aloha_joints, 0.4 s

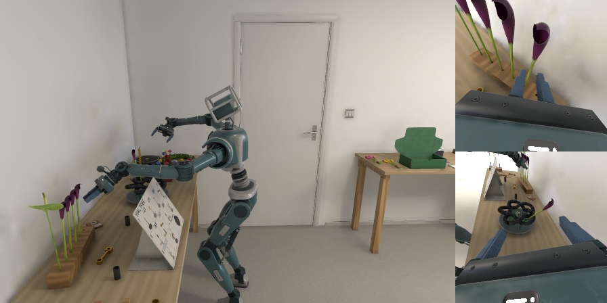R joints 112 50 -117 73 -4 64 -109, 562 -183 329, 11 93 -34, 93 3 37, 110. L joints 84 77 -83 75 40 -53 -118, 562 683 239, 59 61 -53, 73 -69 2, 23. Torso joints 378. Base. Camera -320 1821 837, 18 -94 -28, -98 -19 0
[1.464, 1.340, -1.447, 1.310, 0.704, -0.922, -2.055, 0.21, 1.949, 0.876, -2.041, 1.274, -0.065, 1.125, -1.910, 1.00, 0.378, 0.000, 0.000, 0.000]

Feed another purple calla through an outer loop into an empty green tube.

[1.423, 1.209, -1.453, 1.011, 0.770, -0.752, -2.163, 0.21, 1.949, 0.876, -2.041, 1.273, -0.065, 1.126, -1.910, 1.00, 0.378, 0.000, 0.000, 0.000]
